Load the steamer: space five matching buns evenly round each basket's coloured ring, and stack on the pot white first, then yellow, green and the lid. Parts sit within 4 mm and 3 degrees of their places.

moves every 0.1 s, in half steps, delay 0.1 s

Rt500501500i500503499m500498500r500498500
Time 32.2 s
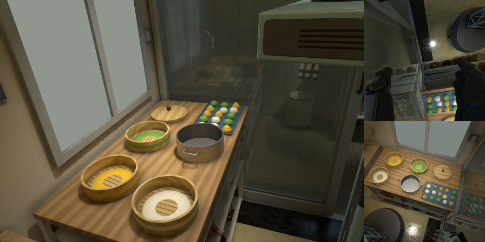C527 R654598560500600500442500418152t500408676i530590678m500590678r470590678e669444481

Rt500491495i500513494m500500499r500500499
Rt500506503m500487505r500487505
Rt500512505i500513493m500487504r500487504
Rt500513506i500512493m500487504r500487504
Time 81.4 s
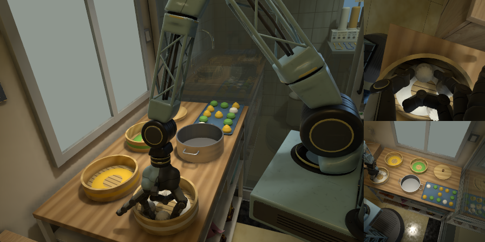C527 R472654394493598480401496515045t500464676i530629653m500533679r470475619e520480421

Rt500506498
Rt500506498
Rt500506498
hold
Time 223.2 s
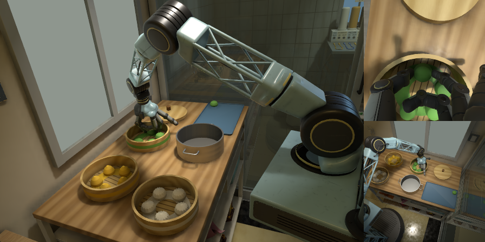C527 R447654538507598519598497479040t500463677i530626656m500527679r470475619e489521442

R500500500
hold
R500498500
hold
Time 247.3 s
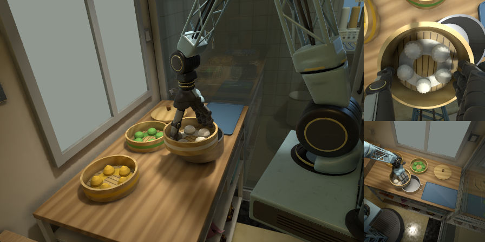C527 R499621474499600500574501567149t500412678i530590677m500585678r470589677e553465421

R539506599503516499500
R530516579503514499500
R518520548
R508520521
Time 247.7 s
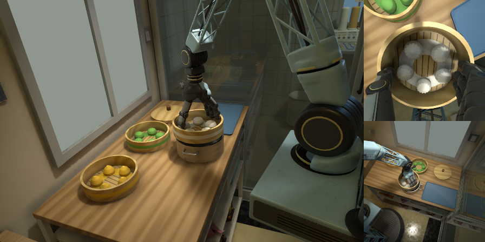C527 R506623494500600499581501558149t500412678i530590677m500585678r470589677e551468430

R502512505502500501500
hold
R499500497
hold
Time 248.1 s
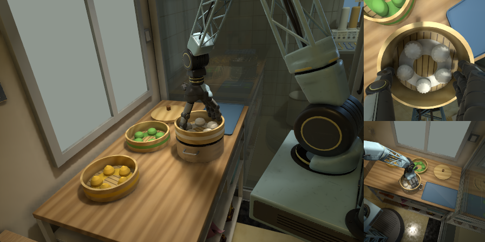C527 R508626497500600500582500557149t500412678i530590677m500585678r470589677e549470434

hold
R498498499
R496502498
R497510497
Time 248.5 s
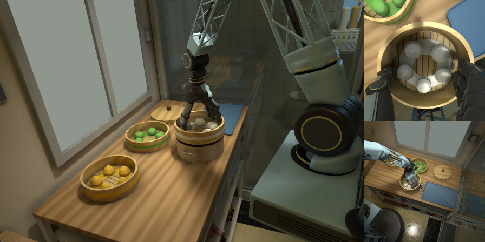C527 R507626496500600500582500557149t500412678i530590677m500585678r470589677e549469433

R499514497
R500510500
hold
hold
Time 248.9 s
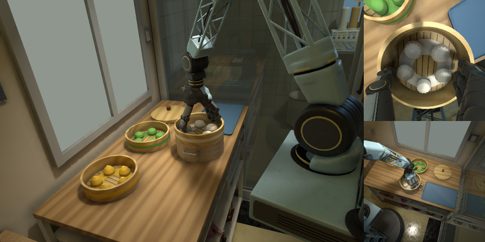C527 R507629496500600500582500558149t500412678i530590677m500585678r470589677e547470434

hold
Rt500500498i500495501m500497500r500495501
Rt500501498i500493501r500493501
hold
R500502500t500504499i500495500m500499500r500495500
Rt500503502i500499501m500497501r500498501
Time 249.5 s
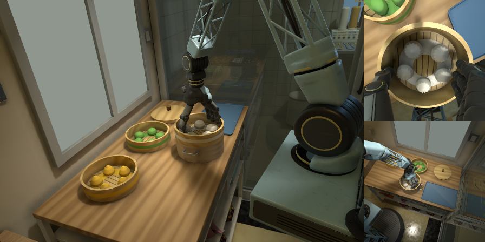C527 R507629496500600500582500558145t500413676i530584678m500582678r470584678e547470434

Rt500512504i500494502m500493502r500494502
Rt500501500i500499500m500501500r500500499
R501488498t500504500i500498500m500499500r500498500
R501466498t500508502i500496501m500496501r500495501
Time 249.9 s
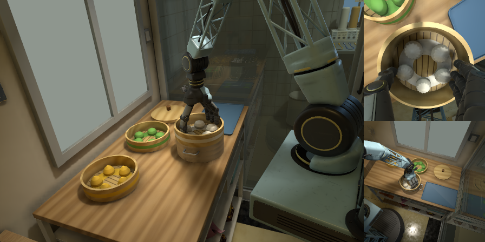C527 R507629496500600500582500558135t500420678i530579680m500578679r470579679e547471435

R484450491t500498499i500502499m500501499r500501500
R453450477500496500500t500496498i500502499m500503499r500503499
R423466461500490500500
R406484451500486500500t500496498
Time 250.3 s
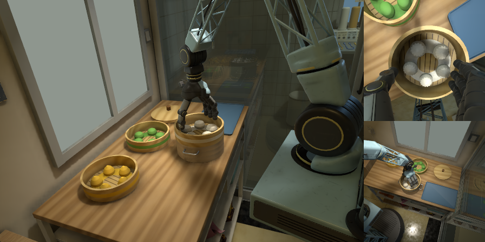C527 R503621494499600500581500558136t500420678i530580679m500579679r470579679e550468429

R401496447500484500500
R399500446498484499500m500501500
R397500446500484500500
R397500446500482500500
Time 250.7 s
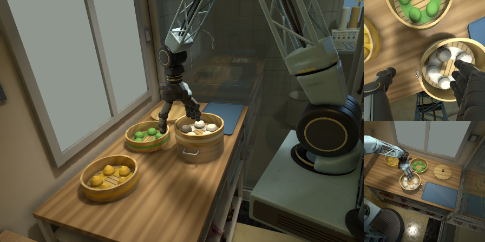C527 R484619484500600500575500566141t500417676i530581678m500581678r470581678e543469426

R397500446499482502500
R399500446499484502500
R399502446499484502500
R400504445500484500500e453524497
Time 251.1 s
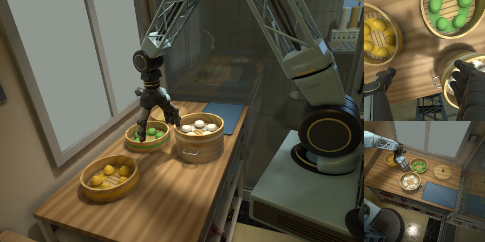C527 R463619473500600500566500575142t500416676i530581678m500582678r470581678e534473424

R399506446499484502500
R401508447499484502500
R399512446499484502500
R401520447499484502500
